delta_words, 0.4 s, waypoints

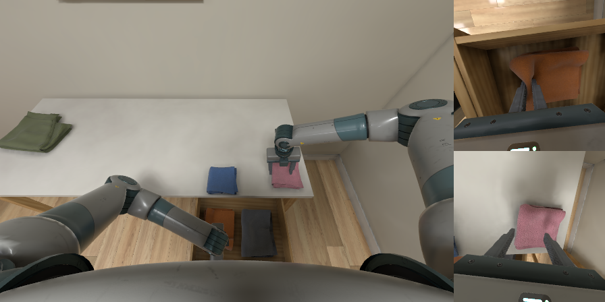R 254 747 401, 17 98 -1, 98 -17 -7, 80. L -38 904 122, 0 99 12, 1 -12 99, 14. Base. Head 0 55. Camera 1628, 0 82 57, 100 0 0

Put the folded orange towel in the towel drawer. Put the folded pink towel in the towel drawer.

R right 0 L right 1 up 1 near 10 tipnear 2 open 40 B500500500 E500500
